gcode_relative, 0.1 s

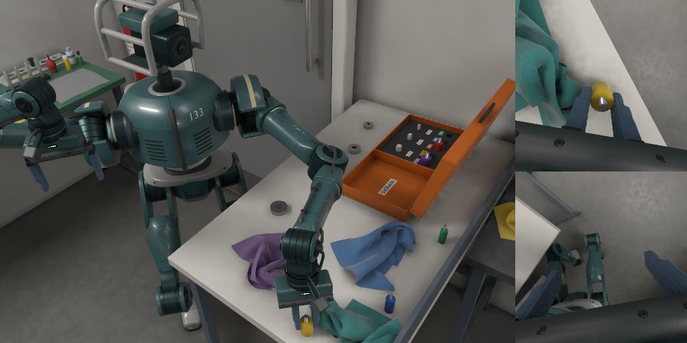R 300 -239 291, 0 0 -100, 0 -100 0, 110. L 625 198 35, 15 -1 -99, -11 -99 -1, 26. Base. Camera 1143 55 879, -78 11 -62, 21 97 -9

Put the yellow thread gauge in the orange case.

T2 G91 G1 X0.0 Y0.0 Z6.7 A0.0 B0.0 C0.0 S14.7
